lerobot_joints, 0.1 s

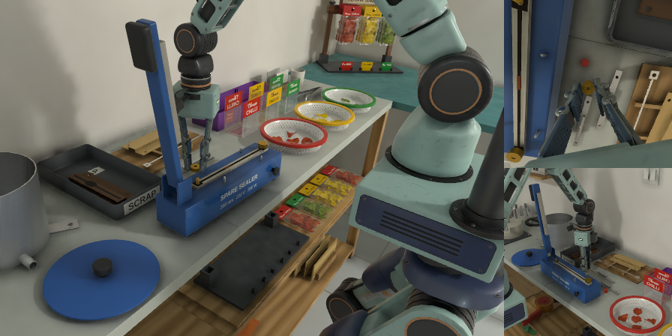R joints -16 38 -7 106 7 36 68, 503 85 836, 0 0 -100, 89 45 0, 23. Torso joints 345. Base. Camera -65 735 1307, 47 -74 -49, -82 -57 7
{"j1.pos": -15.5, "j2.pos": 38.4, "j3.pos": -6.8, "j4.pos": 106.2, "j5.pos": 7.5, "j6.pos": 36.0, "j7.pos": 67.5, "grip.pos": 16, "t1.pos": 344.7, "forward.pos": 0.0, "left.pos": 0.0, "turn_left.pos": 0.0}

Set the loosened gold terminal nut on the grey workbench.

{"j1.pos": -15.4, "j2.pos": 41.0, "j3.pos": -6.8, "j4.pos": 106.2, "j5.pos": 8.4, "j6.pos": 33.3, "j7.pos": 73.0, "grip.pos": 14, "t1.pos": 345.0, "forward.pos": -0.1, "left.pos": -0.1, "turn_left.pos": 0.0}
